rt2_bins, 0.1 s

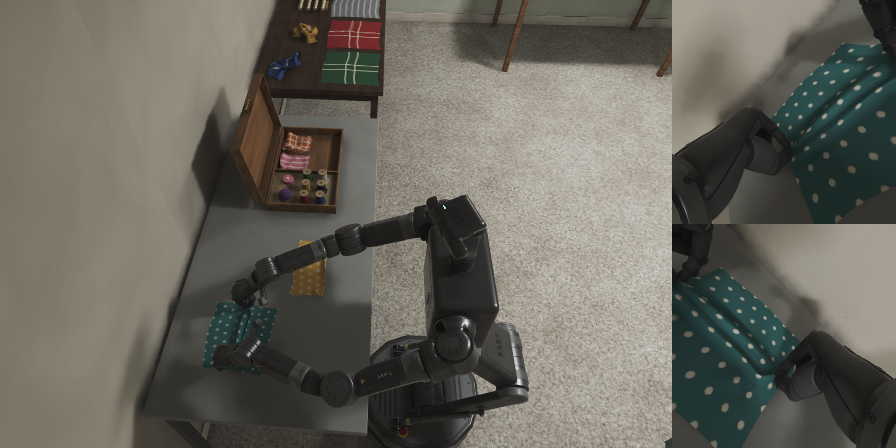R 697 -53 829, 0 0 -100, 99 16 0, 0, tips 15 35 124, 18 45 124, 7 45 63, -10 43 56, -22 42 51. L 705 160 827, 0 0 -100, -98 21 0, 0, tips 16 -40 123, 17 -54 124, 7 -45 63, -10 -43 56, -22 -42 51. Base. Camera 286 742 2336, 6 -62 -78, -100 -7 -2

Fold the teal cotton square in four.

0 128 128 132 128 128 128 255 128 128 128 128 128 128 128 128 128 128 128 128 128 128 128 128 128 132 128 128 128 255 128 128 128 128 128 128 128 128 128 128 128 128 128 128 128 128 128 128
